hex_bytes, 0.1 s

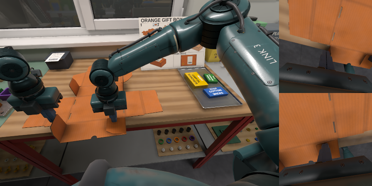R -100 388 275, 0 100 0, 99 0 14, 0. L -301 345 246, -2 100 1, 99 2 14, 0. Base. Camera 1210, 0 68 74, 100 0 0

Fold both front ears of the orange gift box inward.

800800800800800800FF1801899833800800800DD0800800800
